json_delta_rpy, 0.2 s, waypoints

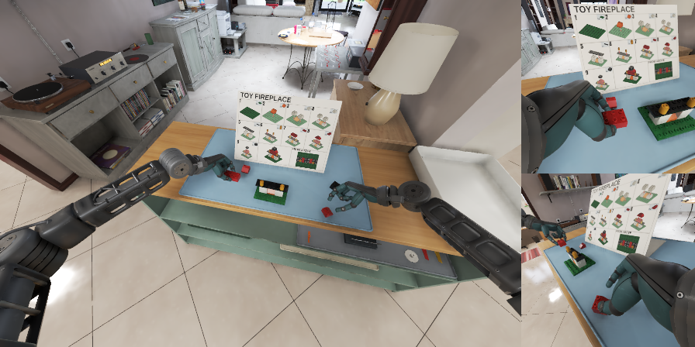R 595 -184 55, -36 59 -73, 85 52 0, 19, tips 15 23 125, 15 71 126, 6 44 74, -10 40 66. L 628 223 73, 0 -52 -85, -100 0 0, 12, tips 14 -29 124, 18 -69 125, 6 -43 70, -10 -40 62. Base. Camera 234 16 617, 61 13 -78, 21 -98 0

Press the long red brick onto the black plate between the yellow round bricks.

{"right": {"position": {"x": 0.1, "y": -0.1, "z": 0.0}, "thumb": {"thumb_x": 0.1, "thumb_y": 0.1, "thumb_z": 0.0}, "index": {"index_x": -0.1, "index_y": 0.0, "index_z": 0.0}, "middle": {"middle_x": 0.0, "middle_y": 0.2, "middle_z": -0.7}, "ring": {"ring_x": 0.0, "ring_y": -0.3, "ring_z": -0.5}}, "left": {"position": {"x": 3.8, "y": -27.8, "z": 40.0}, "rotation": {"roll": 0.0, "pitch": 0.0, "yaw": -1.0}, "grip": 0.00, "thumb": {"thumb_x": 5.0, "thumb_y": -29.0, "thumb_z": -11.0}, "index": {"index_x": 2.1, "index_y": 30.3, "index_z": -12.0}, "middle": {"middle_x": 0.0, "middle_y": 0.0, "middle_z": -3.0}, "ring": {"ring_x": 0.0, "ring_y": 0.0, "ring_z": -3.0}}, "base": {"forward": -0.2, "left": 0.0, "turn_left": 0.0}}
